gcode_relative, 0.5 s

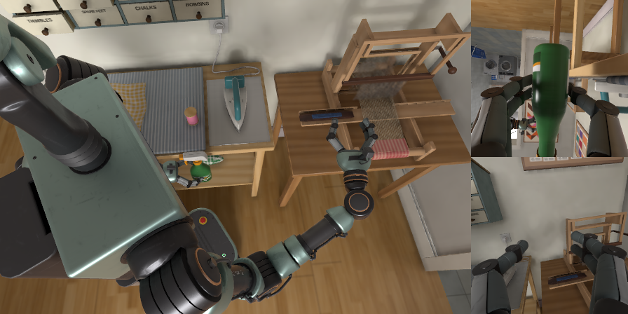R 642 -114 1206, 60 80 8, 80 -59 -7, 67, tips 0 -43 145, 12 41 147, -12 42 147. L 232 146 857, 83 -41 -38, 44 90 -1, 44, tips 0 32 145, 12 -30 146, -12 -30 147. Camera 150 -283 1866, 22 36 -91, 84 -55 -2

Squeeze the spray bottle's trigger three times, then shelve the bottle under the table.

T1 G91 G1 X0.0 Y0.0 Z0.0 A0.0 B0.0 C0.0 S66.7
T2 G91 G1 X-76.5 Y35.9 Z-31.8 A-0.1 B-0.1 C6.3 S29.5
